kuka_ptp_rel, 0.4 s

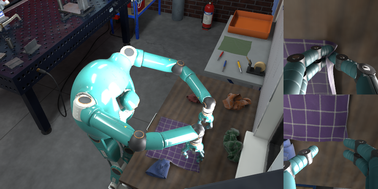R joints 89 32 -82 63 92 -79 38, 562 -93 884, 1 0 -100, 98 18 1, 44, tips 0 -31 146, 12 30 147, -12 30 147. L joints 75 38 -72 63 -100 78 39, 561 184 811, 0 0 -100, 100 0 0, 0, tips 0 4 142, 12 -4 144, -12 -5 145. Torso joints 487. Base. Camera 658 -836 2078, -33 63 -70, 91 42 -4

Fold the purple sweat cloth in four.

R: PTP_REL {A1 -0.02, A2 0.32, A3 0.06, A4 0.44, A5 -0.05, A6 -0.04, A7 0.71}
R: GRIP(39.6)
R: SET_thumb({thumb_x 0.0, thumb_y 4.1, thumb_z 0.0})
R: SET_index({index_x 0.0, index_y -4.1, index_z 0.1})
R: SET_middle({middle_x 0.0, middle_y -4.1, middle_z 0.1})
